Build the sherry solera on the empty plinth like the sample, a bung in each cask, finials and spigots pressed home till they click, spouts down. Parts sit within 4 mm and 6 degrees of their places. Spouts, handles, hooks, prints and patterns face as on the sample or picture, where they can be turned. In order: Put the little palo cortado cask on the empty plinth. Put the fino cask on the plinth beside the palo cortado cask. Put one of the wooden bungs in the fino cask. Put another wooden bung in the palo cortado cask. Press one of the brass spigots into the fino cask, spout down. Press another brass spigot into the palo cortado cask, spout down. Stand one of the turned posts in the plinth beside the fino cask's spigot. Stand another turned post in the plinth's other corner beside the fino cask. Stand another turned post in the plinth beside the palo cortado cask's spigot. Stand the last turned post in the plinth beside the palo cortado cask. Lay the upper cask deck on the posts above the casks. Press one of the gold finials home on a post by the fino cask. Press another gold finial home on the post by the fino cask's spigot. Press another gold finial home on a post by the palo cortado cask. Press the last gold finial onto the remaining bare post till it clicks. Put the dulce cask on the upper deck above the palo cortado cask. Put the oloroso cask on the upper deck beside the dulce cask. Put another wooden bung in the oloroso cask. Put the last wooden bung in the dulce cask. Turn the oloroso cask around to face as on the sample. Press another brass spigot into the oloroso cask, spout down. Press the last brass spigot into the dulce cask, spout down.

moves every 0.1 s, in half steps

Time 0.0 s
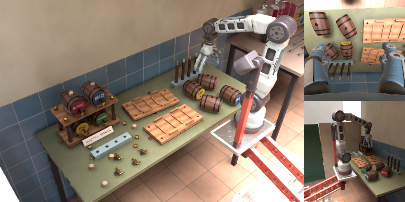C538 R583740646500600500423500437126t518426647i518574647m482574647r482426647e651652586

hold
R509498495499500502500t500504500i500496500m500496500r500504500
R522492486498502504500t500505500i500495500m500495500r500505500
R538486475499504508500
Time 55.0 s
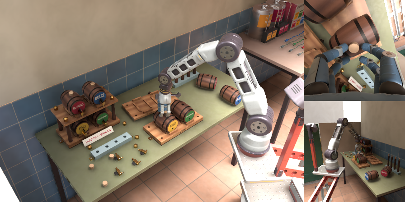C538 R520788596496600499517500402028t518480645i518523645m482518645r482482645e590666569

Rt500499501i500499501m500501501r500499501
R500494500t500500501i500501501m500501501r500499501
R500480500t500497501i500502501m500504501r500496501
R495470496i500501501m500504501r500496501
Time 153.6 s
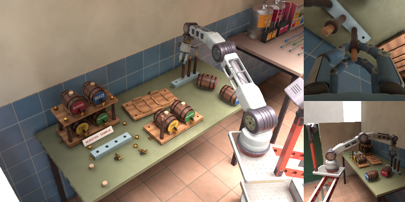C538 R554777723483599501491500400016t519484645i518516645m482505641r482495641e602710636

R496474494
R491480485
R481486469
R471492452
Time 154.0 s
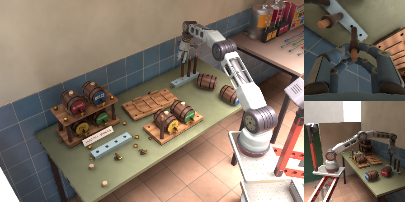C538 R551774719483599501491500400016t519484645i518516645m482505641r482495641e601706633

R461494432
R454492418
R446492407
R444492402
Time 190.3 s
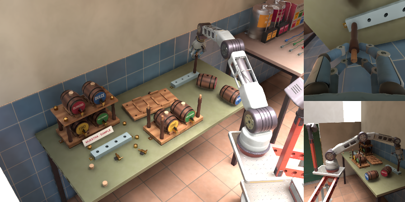C538 R580778745488595528409501458016t519484647i518516647m482505642r482495642e614707638

R497472497m500485492
R496478489i500472486
R494484475500502500500
R489490456t500519492i500472487m500486493r500514493
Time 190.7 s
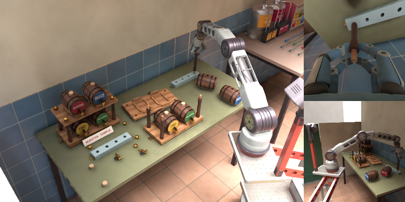C538 R579774743488595528409501459016t519484647i518516647m482505642r482495642e614703636

R484490433500504500500
R479490416500506500500
R475488401499506502500
R472488393499508502500i500473487r500513493
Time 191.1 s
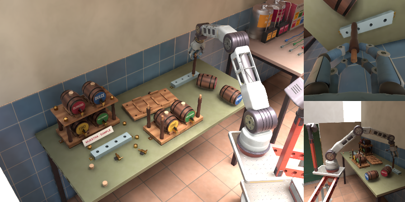C538 R575772727488595529408500462016t519484647i518516647m482505643r482494642e613688624

R472488388498508499500m500487493
R471490386498510499500i500473488
R471492386498510499500
R473494386498510499500
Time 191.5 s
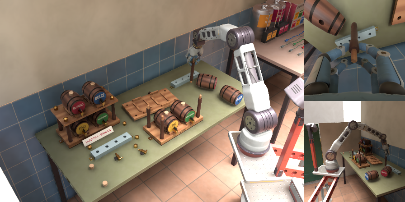C538 R570770704490595529405500468017t519484647i518516647m482505643r482494642e612674608

R473498386498510499500
R473500386500510500500
R471502386500510500500t500518492i500474488m500488494r500512494
R471504386498510499500
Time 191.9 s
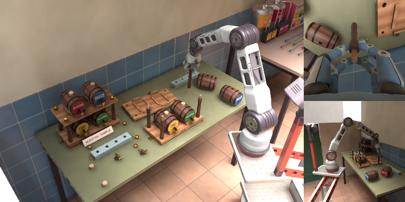C538 R564770681493595530403501475017t519484647i518516647m482505643r482494642e612665593

R472506388498508499500
R473508391498508499500
R476506399499508502500
R477506410499506502500
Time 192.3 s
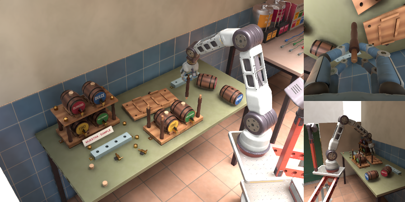C538 R559771660495595531402501481017t519484647i518516647m482505643r482494642e613660581

R483506426498504499500
R484506442498502499500
R490508460
R494516480
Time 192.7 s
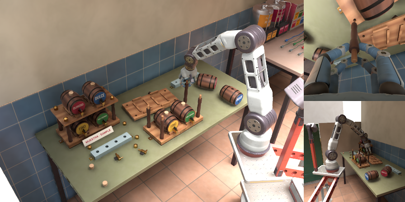C538 R556773647495595531402501482017t519484647i518516647m482505643r482494642e613658575

R498518495
R500510500
hold
hold
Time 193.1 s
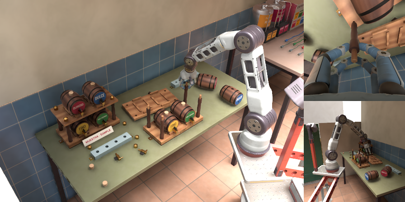C538 R555775646495595530402501482017t519484647i518516647m482505643r482494642e612659575

R500502500
R501506498
R501506498
R500506500500502500500
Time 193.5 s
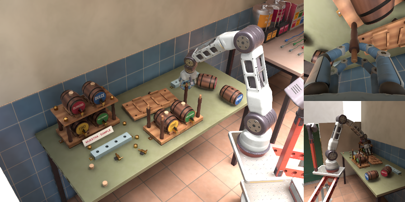C538 R555776646495595530402501482017t519484647i518516647m482505643r482494642e612659575

R500506500
R500506500
hold
R500504500
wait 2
R500508500
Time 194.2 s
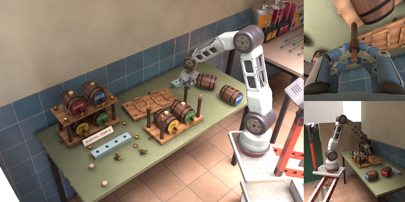C538 R555776646495595530401501483016t519484647i518516647m482505643r482494642e612659576

R500512500
R501516498
R501516498i501473487m500487493
Ri501473487r500513493
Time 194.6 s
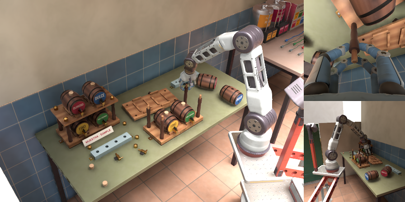C538 R555778646495595530401500483016t519484646i518516646m482505643r482494642e611659576

hold
Rt500519492i501472487m500485493r500514493
hold
Ri501471486m500485492r500515492
R502508501t500510496i501485494m500492496r500508496
R502504501t501500500i500499500m500500499r500501500
R500502500t500499500i500501500m500501500r500499500
R500502500
Rt500499500m500500499
R500500500i500501500m500501500r500499500
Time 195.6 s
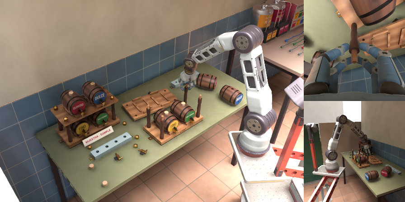C538 R556778646495595530401501483021t519481647i518519647m482507643r482492643e611659576

Rt500495499i500504499m500505500r500495500
Rt500491499i500508499m500514502r500487502
Rt500490500i500510500m500518503r500482503
Rm500515503r500485503
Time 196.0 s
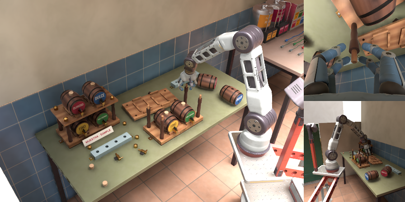C538 R556778646495595530401501483039t519472646i518527646m482521645r482479645e611659576

Rt500498501i500504501m500510502r500490502
Ri500501500
hold
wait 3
R500482500t500504500i500497500m500497500r500503500
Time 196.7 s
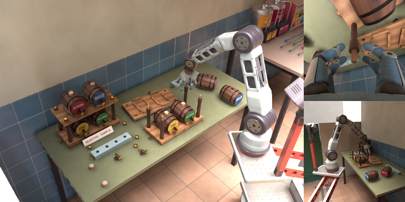C538 R555778646495595530401501483041t519471647i518529646m482528647r482472647e611659576

R500462500t500506500i500495500m500495500r500505500
R500446500t500506500m500495500r500505500
R500448500t500506500i500495500m500495500r500505500
R500452500t500506500i500495500m500495500r500505500
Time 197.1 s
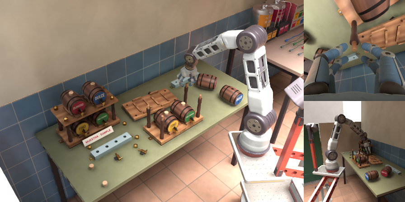C538 R555769646495595530401501483029t519478647i518524646m482523647r482477647e615657573

R500462500t500506500i500495500m500495500r500505500
R500480500t500506500i500495500m500495500r500505500
R500496500t500506500i500495500m500495500r500505500
R500506500t500506500i500495500m500495500r500505500
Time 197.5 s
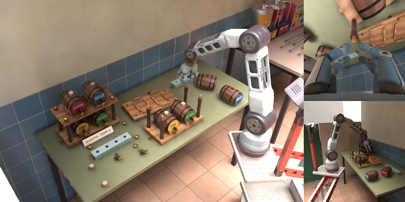C538 R556764646495595530401501483016t519486647i518518646m482517647r482483647e617657571

R500508500t500506500i500495500m500495500r500505500
R498506499t500506500i500495500m500495500r500505500
R498506499t500506500i500495500m500495500r500505500
Ri500495500m500495500r500505500
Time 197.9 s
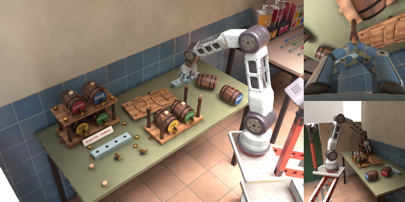C538 R555765646495595530401501483002t519494647i518512647m482511647r482489647e616657571

Ri500495500m500495500r500506500
Ri500495500m500495500r500506500
Ri500494500m500495500
Rt500505498i500493497m500494497r500506497
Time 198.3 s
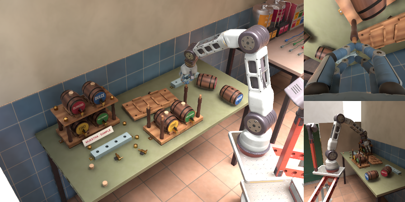C538 R555765646495595530401501483000t519495647i518508647m482506647r482494647e616657571

Rt500510495i500486493m500486493r500514493
R499498502t500511494i500484492m500485492r500516492
R499500502t500516492i500480489m500481489r500520489
R502506501m500481490
R502512501t500511495i500486493m500487493r500513493
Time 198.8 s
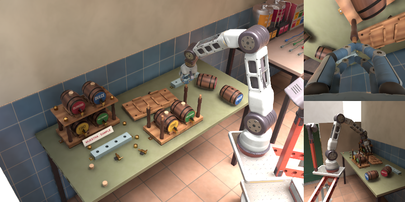C538 R555765646495595530401500483000t519497646i518508647m482505646r482495646e616657571

R502518501t500507497i500491496m500492496r500508496
R500522500
R502524501r500509496
R502528501t500507497i500487495m500490496r500510495
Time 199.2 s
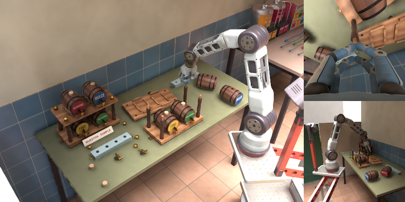C538 R555767646495595530401500483000t518498646i518510647m482506646r482495646e616657572

R502530501t500508497i500486495m500488495r500512495
R502530501t500509496i500484494m500487494r500513494
R502530501t500510496i500483493m500486493r500514493
R504532502t500511495i500482492m500485493r500515492
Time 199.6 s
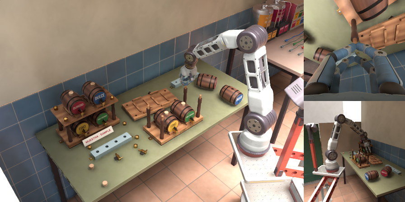C538 R555769646495595530401500483000t518498646i518510647m482506646r482495646e615657573

R504532502i500480491m500484492r500517491
R504530500t501512494i500479490m500482491r500518491
R503526499t501513493i500477489m500481490r500519490
R503524499t501514493i500476489m500480489r500520489
R503518499i500475488m500479489r500521489
R503512499t501515492i500474487m500478488r500522488
